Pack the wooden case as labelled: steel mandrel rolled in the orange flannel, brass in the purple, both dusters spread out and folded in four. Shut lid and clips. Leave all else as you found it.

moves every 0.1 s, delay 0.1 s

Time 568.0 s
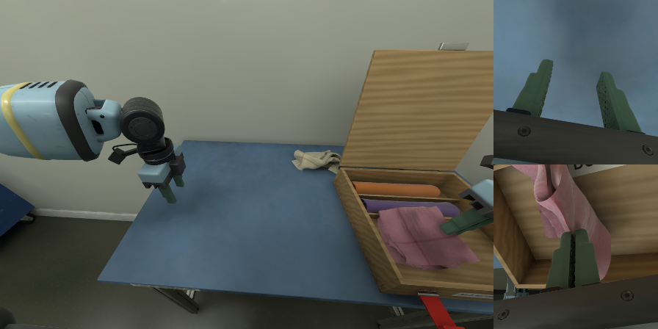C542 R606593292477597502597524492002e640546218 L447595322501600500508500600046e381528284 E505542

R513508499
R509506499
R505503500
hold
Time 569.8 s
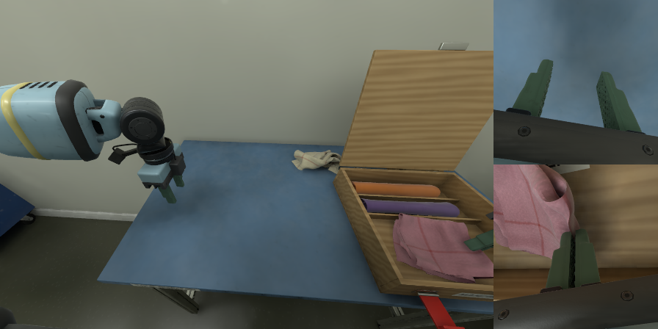C542 R626604288477597502597523496002e641549211 L447595322501600500508500600046e381528284 E505542

R518511498500499499500
R517510498
R516510498500500499500
R515509499500501499500
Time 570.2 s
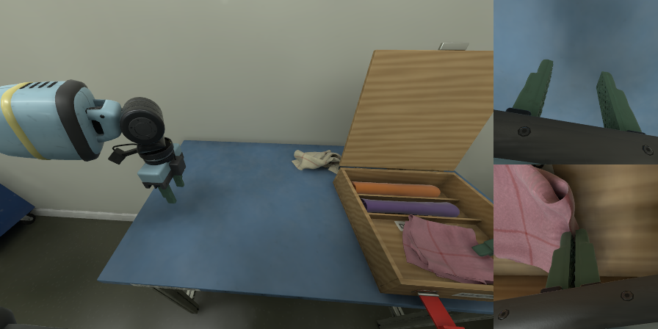C542 R633608287478598501597522497002e641550210 L447595322501600500508500600046e381528284 E505542

R514507500500501499500
R512506500500501499500
R509505500
R506503500500500499500
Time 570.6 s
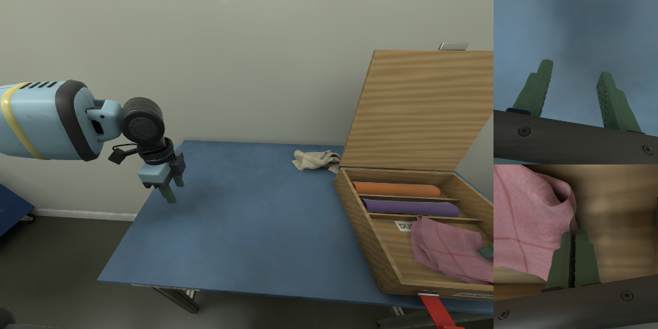C542 R639612287479598502598521495002e641550211 L447595322501600500508500600046e381528284 E505542

hold
hold
hold
R501500500500500499508
R501500500500500498511
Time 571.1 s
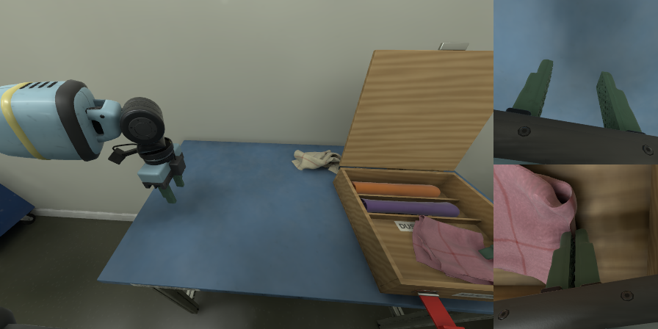C542 R640612287480598502598520495005e641550211 L447595322501600500508500600046e381528284 E505542

R502500500500500496500
R503500500499500494500
R506500500499500493500
R508501499499500493500
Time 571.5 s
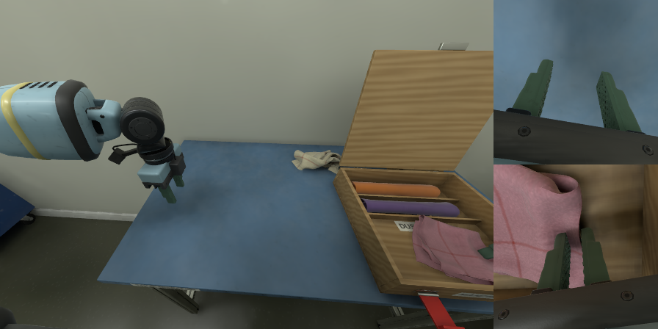C542 R641612287487599501599513495013e641550211 L447595322501600500508500600046e381528284 E505542

R510501499500500493500
R510500499500500493500
R509499499499500495500
R508499499499500497500
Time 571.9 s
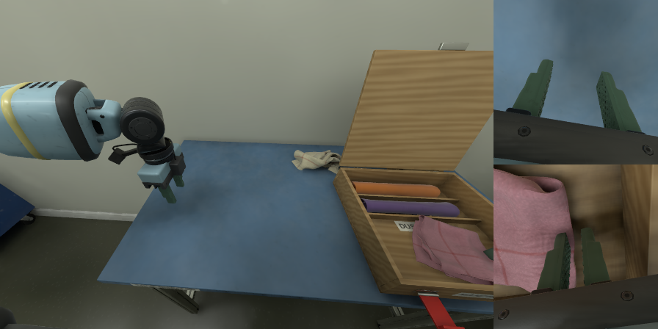C542 R645612286497600500600503495013e641550210 L447595322501600500508500600046e381528284 E505542

R506498500500500498500
R503497500500500498500
hold
hold
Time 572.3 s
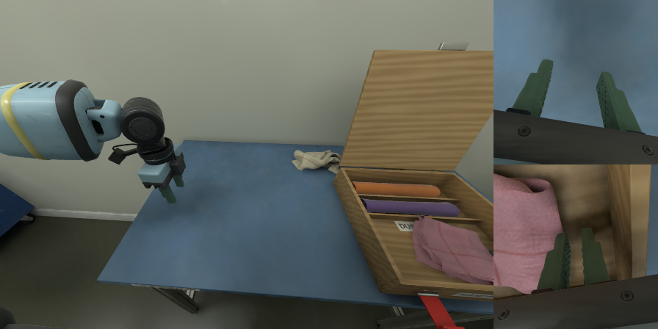C542 R647611286500600500600500495013e641550211 L447595322501600500508500600046e381528284 E505542

R500500500
hold
R500499500
R500496500
R500492500
R499488500
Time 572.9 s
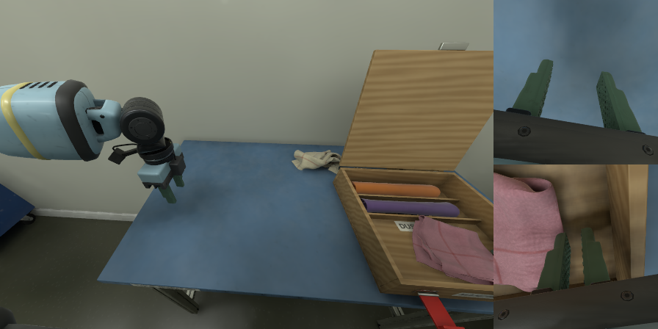C542 R647610286500600500600500495013e641550210 L447595322501600500508500600046e381528284 E505542

R498486500500500500510
R495485501500501500500
R490485503500503500523
R483486506500504500500
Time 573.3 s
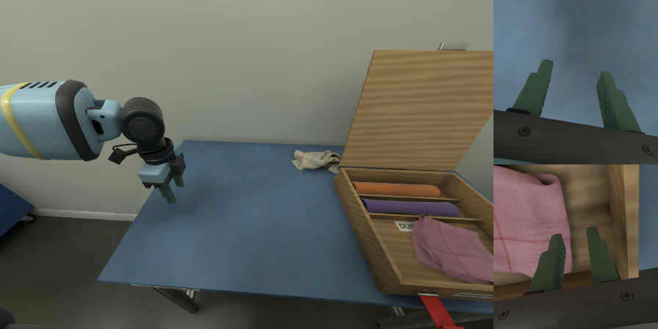C542 R645603287500600500600500493036e641549211 L447595322501600500508500600046e381528284 E505542

R478488508500505500516
R476493507500505500500
R476498506500504500513
R478501505500504500500
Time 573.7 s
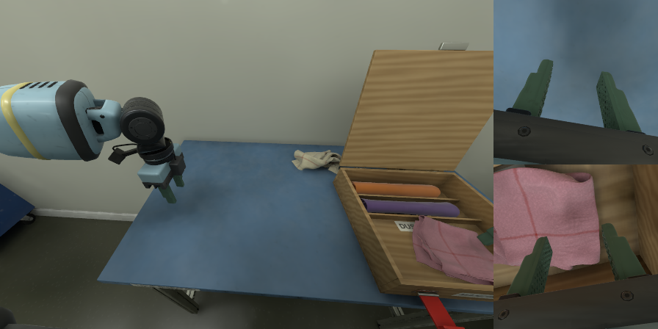C542 R636600289501600500599499487059e641548213 L447595322501600500508500600046e381528284 E505542

R480501504500504500506
R484501503500503500500
R488501502500502500500
hold
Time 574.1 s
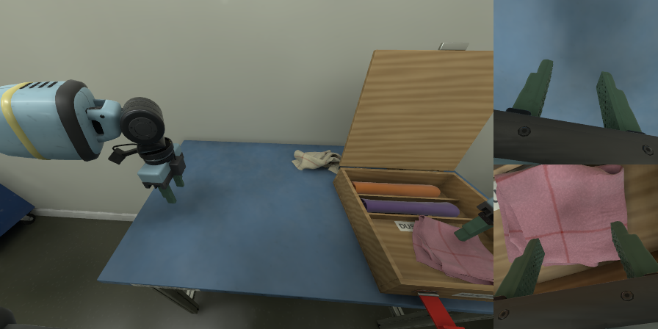C542 R628600291501600500598499481069e641548216 L447595322501600500508500600046e381528284 E505542

hold
R500500500
hold
R499500499500500500496
R496502497500501500500
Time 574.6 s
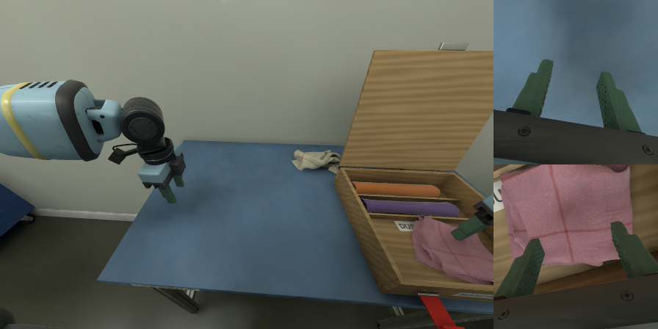C542 R627600291501600500598499481069e641548216 L447595322501600500508500600046e381528284 E505542

R491504495500503500487
R486507492500504500500
R482510489500505500490
R483511489500506500500
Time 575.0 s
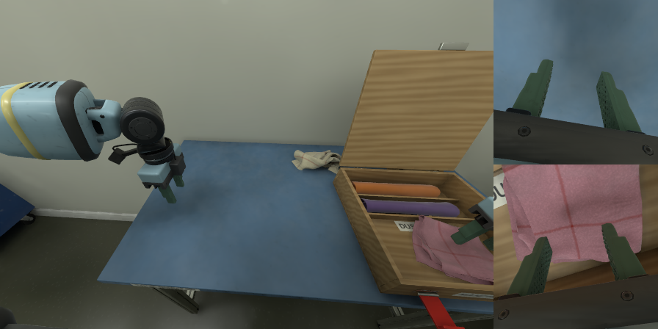C542 R624602289501600500597499478052e641548215 L447595322501600500508500600046e381528284 E505542

R487511492500505501500
R491511494500503501500
R493510495500501500496
R496508497
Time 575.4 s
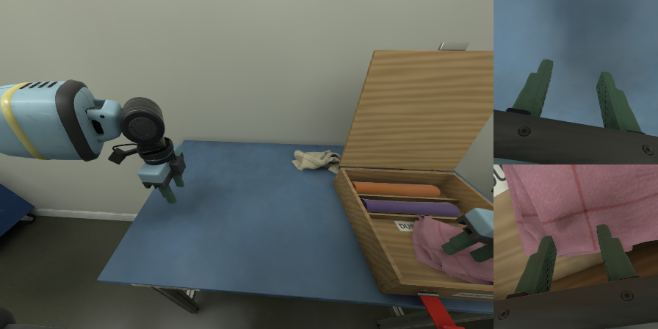C542 R617607285500600500596500471039e641549212 L447595322501600500508500600046e381528284 E505542

R498505499
hold
hold
hold
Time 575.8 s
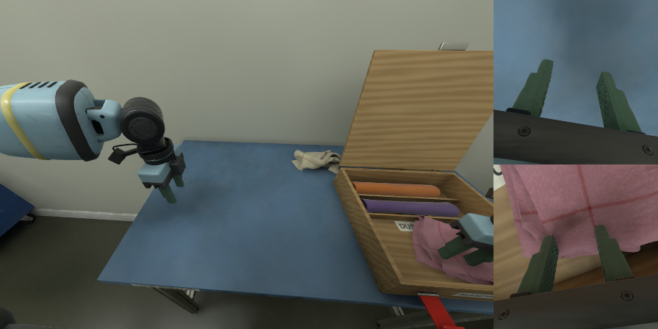C542 R617609284501600500596500471039e641550212 L447595322501600500508500600046e381528284 E505542

R502504500
R503509499
R502510499
R501508500
R501506500
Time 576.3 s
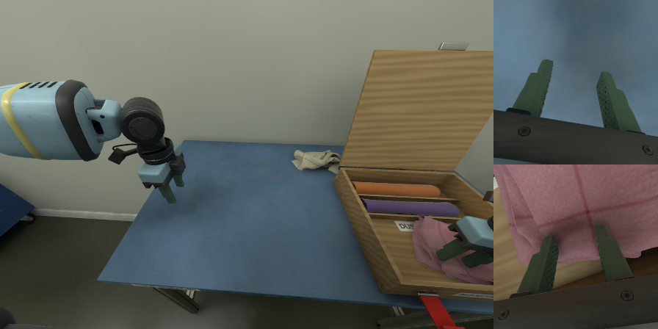C542 R617612284500600500596500471039e641550212 L447595322501600500508500600046e381528284 E505542

R500504500
R500502500
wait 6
R500503500
R500504500500500500490
R500504500500500500490
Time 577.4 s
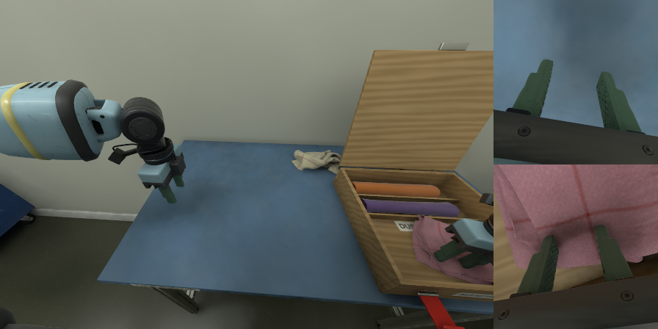C542 R617613284500600500596500471039e641550212 L447595322501600500508500600046e381528284 E505542

R501504500500500500490
R501504499499500500490
hold
hold
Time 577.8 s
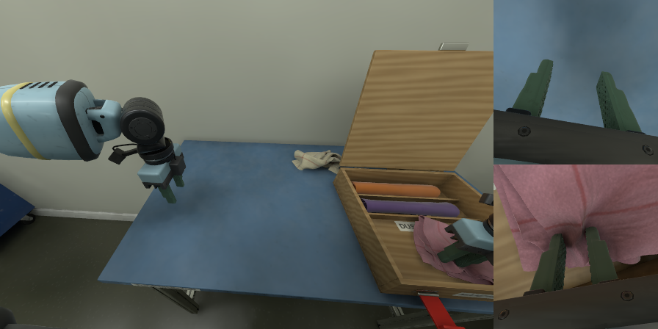C542 R617613284500600500596500471020e641550212 L447595322501600500508500600046e381528284 E505542

R501504499500500499490
R501504499500500499490
R501504499500500500494
R501504499499500500494
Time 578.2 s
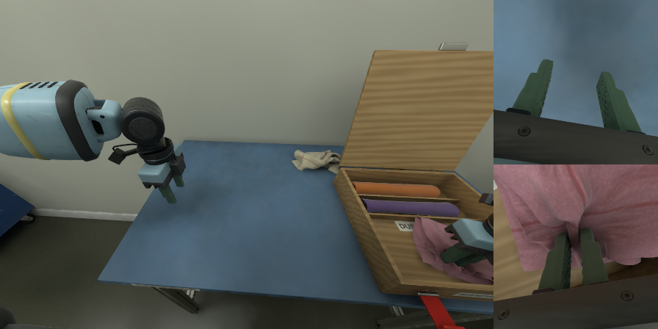C542 R617613284500600501596500471007e641550212 L447595322501600500508500600046e382528284 E505542

hold
hold
hold
R500504500500500500490
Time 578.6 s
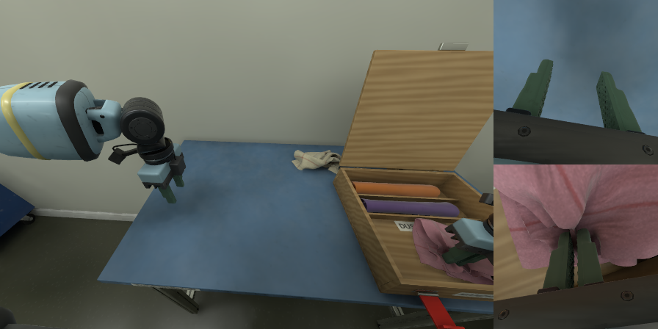C542 R618613284501600500596499471006e641550212 L447595322501600500508500600046e381528284 E505542

hold
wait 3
R500502500
R500500500
R500495500
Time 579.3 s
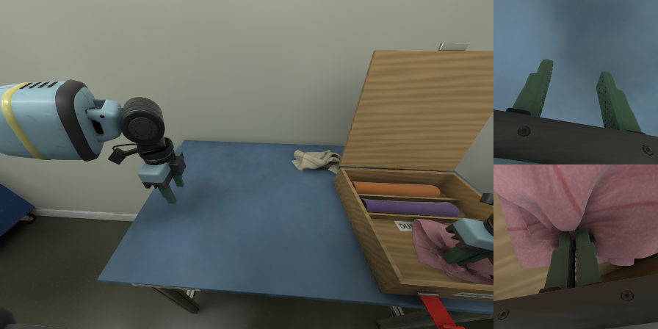C542 R618613284501600500596499471004e641550212 L447595322501600500508500600046e381528284 E505542

R499489500
R499483501
R499479501500499500500
R498474502500498500500
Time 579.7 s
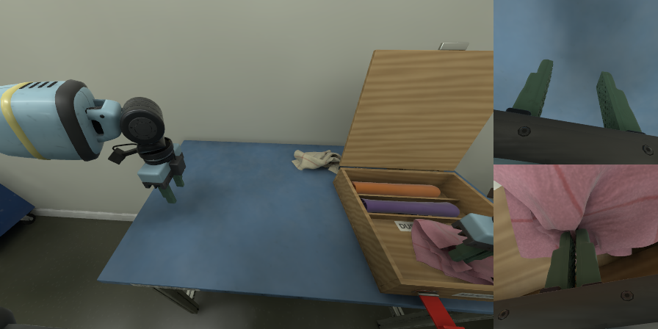C542 R617608284501600500596499471004e641550212 L447595322501600500508500600046e381528284 E505542

R497470503500498500500
R496467505500497500500
R495465506500497500500
R494464507499498500500
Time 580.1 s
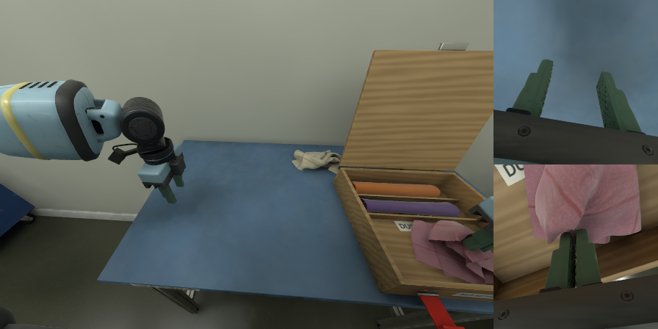C542 R616594286501600500597499475004e641548213 L447595322501600500508500600046e381528284 E505542

R493465507499498500500e499489514 Le500500499
R491466507500496500500e498487514
R490465507500495500500e497487515
R487466508500494500500
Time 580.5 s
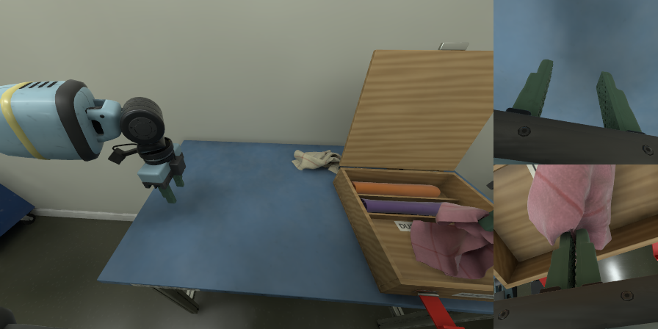C542 R612577289501600500598499481004e640543221 L447595322501600500508500600046e381528284 E505542

R485467509500494500500
R483469509500494500500
R484472508500495500500
R487478507500496500500
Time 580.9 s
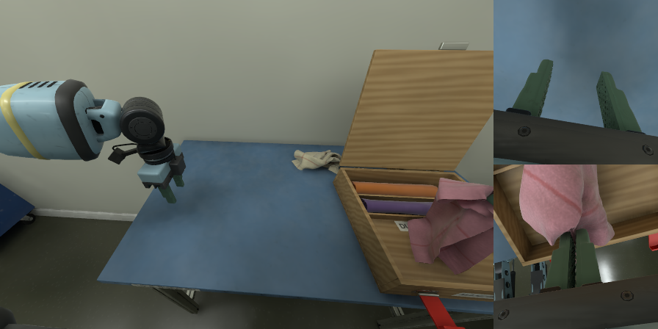C542 R606565292501600500599499488004e638538227 L447595322501600500508500600046e381528284 E505542

R490485505500497501500
R495493502
hold
R500500500
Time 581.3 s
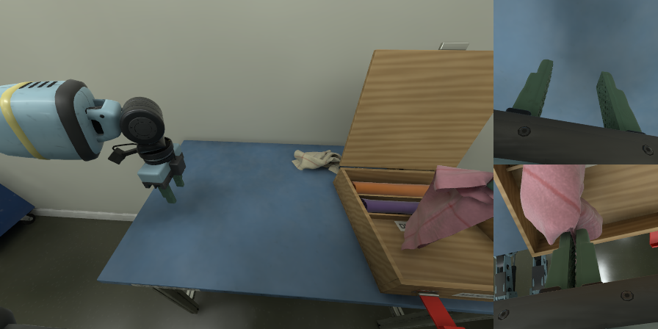C542 R603560294500600500600500492004e637535232 L447595322501600500508500600046e381528284 E505542

hold
hold
hold
hold
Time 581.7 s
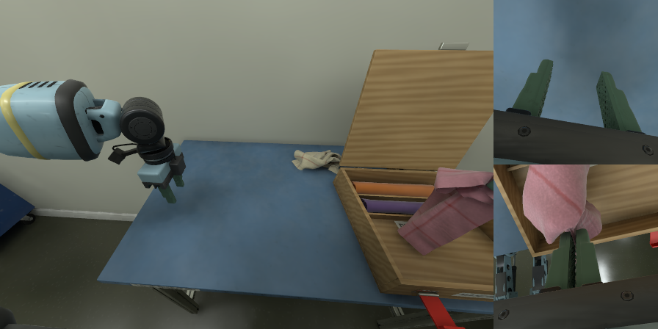C542 R603560294500600500600500491004e637535232 L447595322501600500508500600046e381528284 E505542

hold
hold
hold
hold
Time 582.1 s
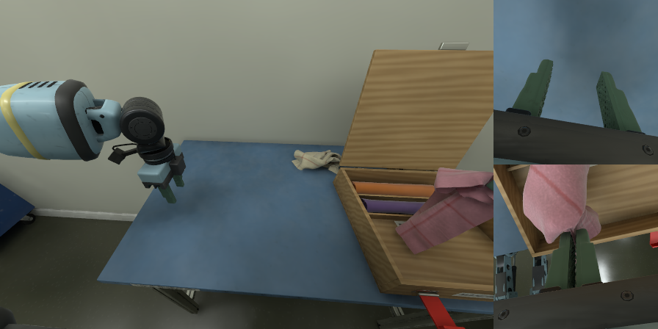C542 R603560294500600500600500491004e637535232 L447595322501600500508500600046e381528284 E505542

hold
hold
hold
hold
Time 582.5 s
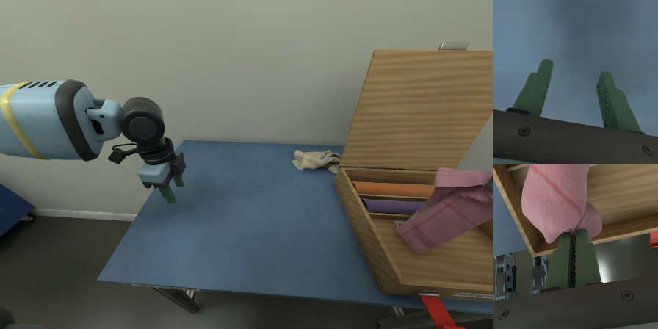C542 R603560294500600500600500491004e637535232 L447595322501600500508500600046e381528284 E505542

hold
hold
hold
hold
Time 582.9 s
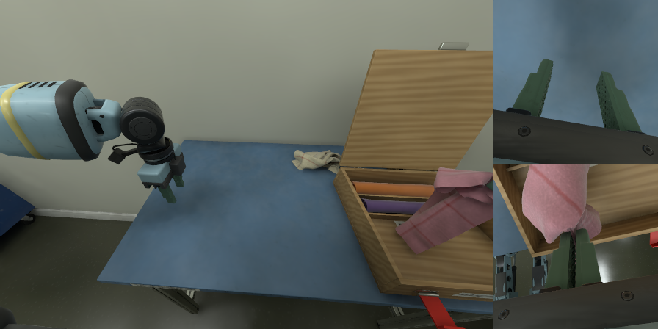C542 R603560294500600500600500491004e637535232 L447595322501600500508500600046e381528284 E505542

hold
hold
R499500500
R493500501
R485500502
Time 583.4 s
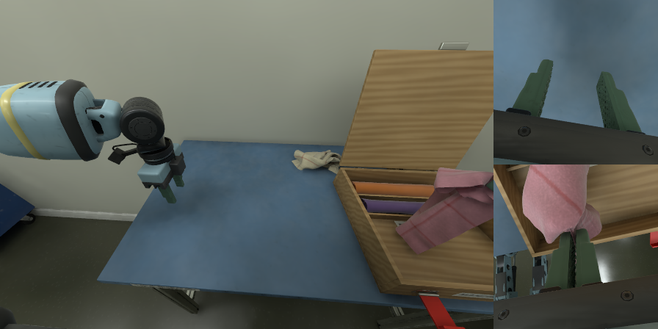C542 R603560294500600500600500491004e637535232 L447595322501600500508500600046e381528284 E505542

R476500502
R469500503e493489514
R464501503
R462501503
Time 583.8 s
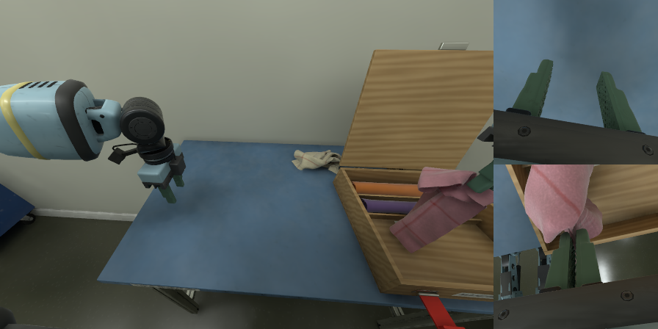C542 R593560295500600500600500492004e635532237 L447595322501600500508500600046e381528284 E505542

R461502503
R463502503500500500500
R464504503
R465505503
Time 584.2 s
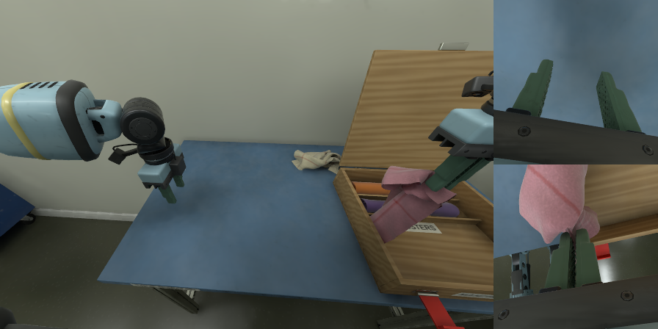C542 R577561296501600500600500491004e630529246 L447596322501600500508500600046e381528284 E505542

R466506503e485491520
R466507503
R467508503
R468509503
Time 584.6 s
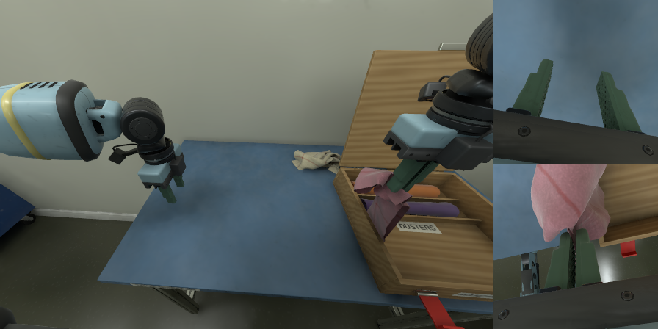C542 R562563297500600500600499491004e623525255 L447596322501600500508500600046e381528284 E505542

R470510504
R471512505
R471514505
R471515505e480497518
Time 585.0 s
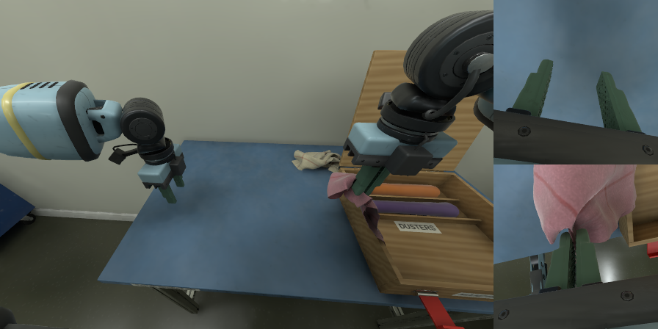C542 R549568299500600500600500492004e615524265 L447596322501600500508500600046e381528284 E505542

R472516506
R473516507
R474517507
R474517506
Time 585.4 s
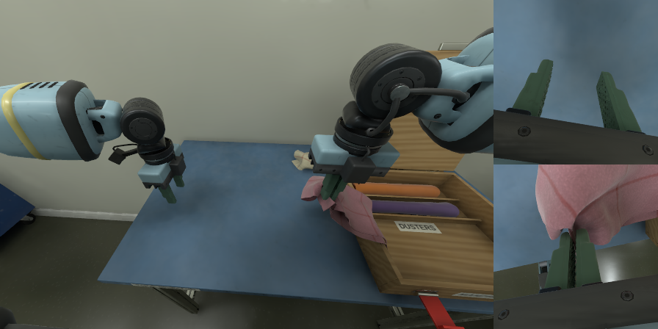C542 R536575302500600500600500492004e607524273 L447596322501600500508500600046e381528284 E505542

R474518506
R474519507
R475520507501500499500
R476520507
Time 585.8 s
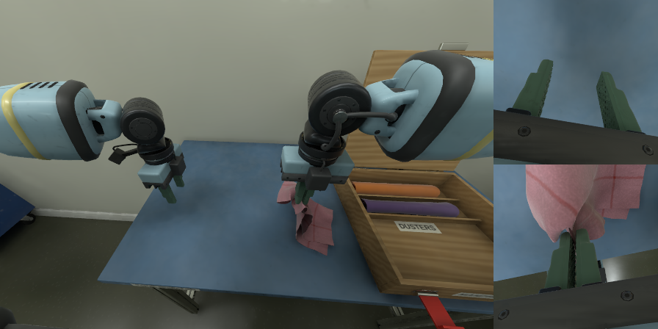C542 R525582304500600499600500492004e597527280 L447596322501600500508500600046e381528284 E505542

R476520507
R476520506
R477520505
R477520505e478506509
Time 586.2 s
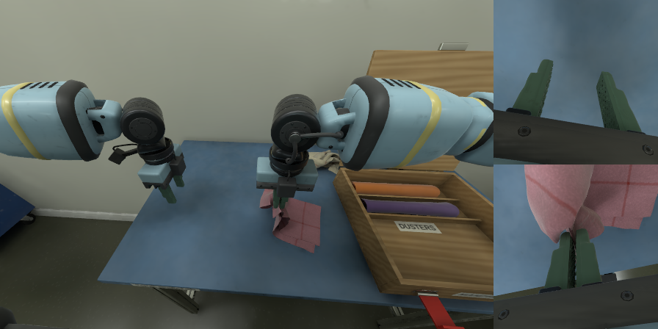C542 R514591307501600500600499491004e587531286 L447596322501600500508500600046e381528284 E505542

R477520505
R477520505
R478520504
R479519504
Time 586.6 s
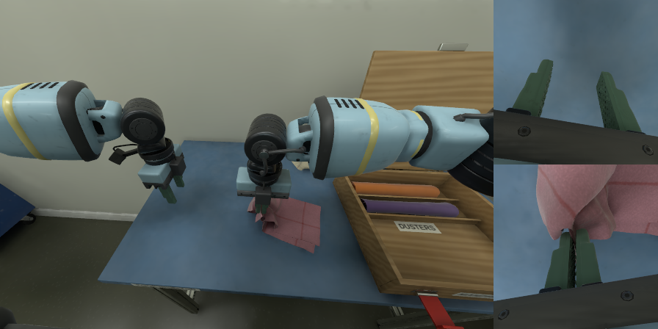C542 R504600310501600500600499491004e577535290 L447596322501600500508500600046e381528284 E505542

R480517504
R482516503
R484514502
R484513502
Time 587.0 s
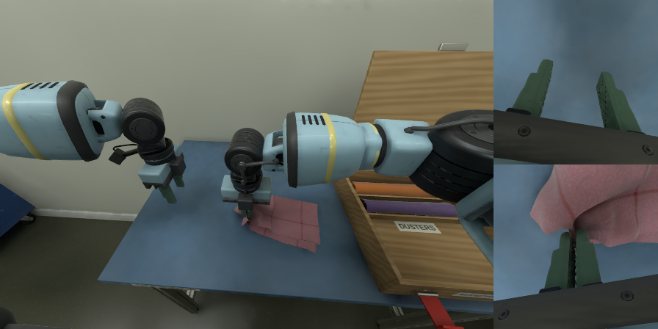C542 R495609311501600499600499491004e566541293 L447596322501600500508500600046e381528284 E505542

R485511502
R486510502
R488509502
R490507501
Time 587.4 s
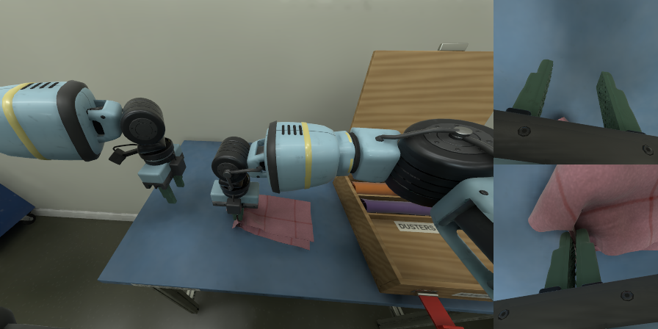C542 R489613312501600500600499491004e561543293 L447596322501600500508500600046e381528284 E505542

R493505501
R496505500
R498504500
hold
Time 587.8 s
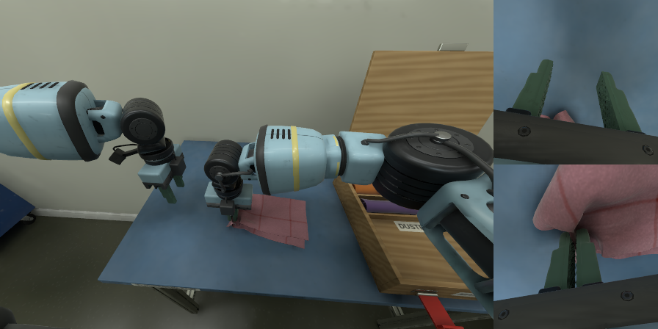C542 R486615313501600500600499491004e558545293 L447596322501600500508500600046e381528284 E505542

hold
R500505500
R500507500
R500508500
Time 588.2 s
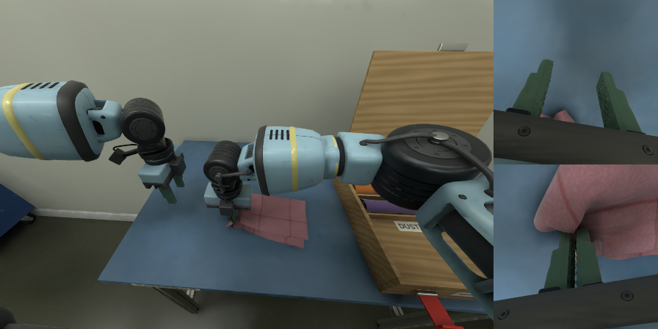C542 R485615313501600500600499491004e557545294 L447596322501600500508500600046e381528284 E505542

R500508500500500500510
R499507500500500500508
R497504500500500500508
R496505500
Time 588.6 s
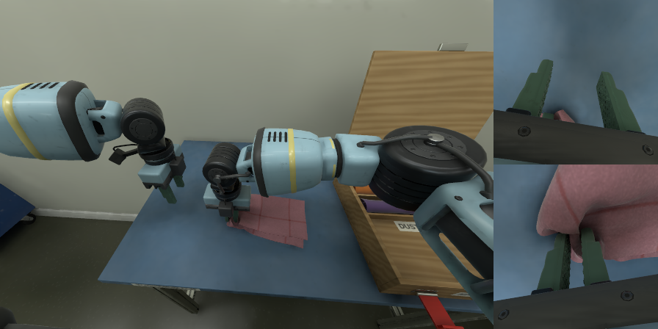C542 R485616313501600500600499491013e557546294 L447596322501600500508500600046e381528284 E505542

R495505500500500501519
R495505500
R496505500500500500510
R494505500
